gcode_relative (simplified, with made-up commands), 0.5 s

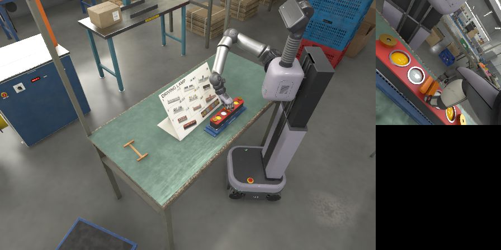R 324 47 896, -2 1 -100, -77 64 2, 23, tips 16 15 105, 15 63 105, 5 38 53, -8 36 47. Base. Camera 519 1135 1915, 2 -68 -74, -100 -5 1

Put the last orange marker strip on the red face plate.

G91 G1 X0.2 Y-0.3 Z-1.0 A0.0 B0.0 C0.0 S7.3
